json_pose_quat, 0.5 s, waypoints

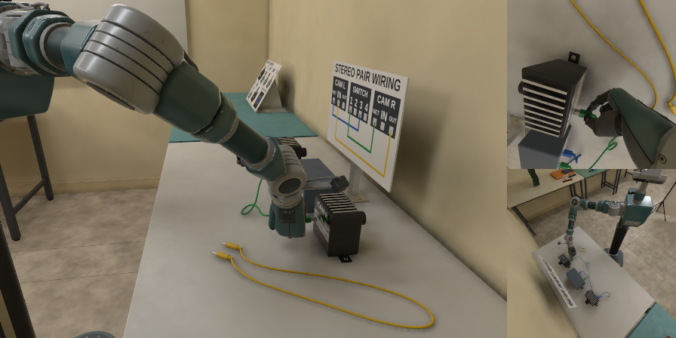R 414 -516 59, 85 39 -35, -30 -19 -94, 0, tips 22 51 121, 21 72 127, 5 40 64, -10 37 59, -21 38 54. Base. Camera -207 -891 463, 71 59 -37, 64 -77 0
{"arm": {"position": [0.414, -0.516, 0.059], "rotation": [0.473, -0.702, 0.428, -0.316], "gripper": 0.000, "thumb": [0.022, 0.051, 0.121], "index": [0.021, 0.072, 0.127], "middle": [0.005, 0.040, 0.064], "ring": [-0.010, 0.037, 0.059], "little": [-0.021, 0.038, 0.054]}, "base": [0.000, 0.000, 0.000]}

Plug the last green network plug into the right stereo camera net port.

{"arm": {"position": [0.416, -0.516, 0.060], "rotation": [0.473, -0.702, 0.427, -0.317], "thumb": [0.022, 0.065, 0.113], "index": [0.021, 0.059, 0.125], "little": [-0.020, 0.037, 0.055]}}
